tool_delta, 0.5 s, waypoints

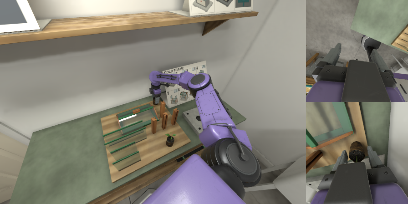R 21 616 631, 0 100 1, -33 -1 94, 63. L -563 306 -65, 0 100 0, 80 0 60, 94. Base. Head -37 46. Camera 686, 0 72 70, 100 0 0

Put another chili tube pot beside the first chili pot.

R500500495500500500475 L500500500 B500500500
